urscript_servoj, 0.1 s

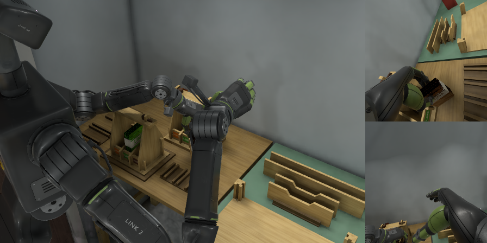R joints 25 58 0 129 -114 54 -116, 474 -211 446, 36 76 -55, 92 -18 35, 96, tips 15 -12 123, 21 106 124, 4 106 125, -13 107 122, -28 104 102. L joints 42 13 -43 86 31 -71 8, 556 23 128, 2 1 -100, -82 57 -1, 27, tips 17 -25 124, 24 -68 126, 7 -67 125, -10 -43 56, -22 -41 51. Torso joints 469. Base. Camera -126 -867 1027, 46 65 -60, 80 -60 -4
servoj([0.4328, 1.0115, 0.0040, 2.2494, -1.9831, 0.9340, -2.0331]) # right
rq_move(0) # right
set_thumb([0.015, -0.012, 0.123]) # right
set_index([0.021, 0.106, 0.124]) # right
set_middle([0.004, 0.106, 0.125]) # right
set_ring([-0.013, 0.107, 0.122]) # right
set_little([-0.028, 0.104, 0.102]) # right
servoj([0.7286, 0.2298, -0.7540, 1.5034, 0.5402, -1.2470, 0.1444]) # left
rq_move(182) # left
set_thumb([0.017, -0.025, 0.124]) # left
set_index([0.024, -0.068, 0.126]) # left
set_middle([0.007, -0.067, 0.125]) # left
set_ring([-0.010, -0.043, 0.056]) # left
set_little([-0.022, -0.041, 0.051]) # left
set_torso([0.469])
set_base([0.000, 0.000, 0.0000])

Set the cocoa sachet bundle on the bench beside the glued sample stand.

servoj([0.4397, 1.0087, -0.0036, 2.2447, -1.9849, 0.9351, -2.0343]) # right
servoj([0.7010, 0.2490, -0.7532, 1.5001, 0.5367, -1.1862, 0.1163]) # left
rq_move(221) # left
set_thumb([0.015, -0.047, 0.118]) # left
set_index([0.023, -0.056, 0.122]) # left
set_middle([0.006, -0.058, 0.122]) # left
set_ring([-0.010, -0.042, 0.057]) # left
set_little([-0.021, -0.041, 0.051]) # left
